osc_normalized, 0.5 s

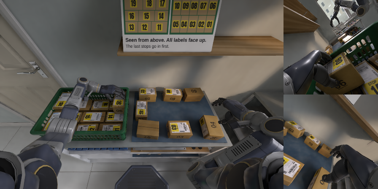R 383 -386 279, 25 0 -97, 97 0 25, 76, tips 15 2 124, 21 92 125, 4 92 125, -13 93 122, -28 94 107. L 565 169 160, 0 -45 -89, -1 89 -45, 77, tips 15 -2 125, 21 -93 126, 4 -94 126, -13 -92 122, -28 -92 108. Base. Head 0 50. Camera 111 1 749, 64 0 -77, 0 -100 0

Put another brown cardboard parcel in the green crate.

[0.026, -0.044, -0.076, -0.016, 0.016, 0.176, -1.00, 0.000, -0.086, -0.006, 0.000, 0.079, -0.006, 0.000, 0.083, 0.000, 0.000, 0.078, 0.000, 0.000, 0.065, -0.033, -0.002, 0.041, 0.127, 0.006, 0.002, 0.014, -0.48, 0.000, 0.000, 0.000, 0.000, 0.006, 0.000, 0.000, 0.000, 0.000, 0.000, 0.007, 0.000, 0.001, 0.012, 0.007, 0.000, 0.000, 0.000, 0.000, 0.000]
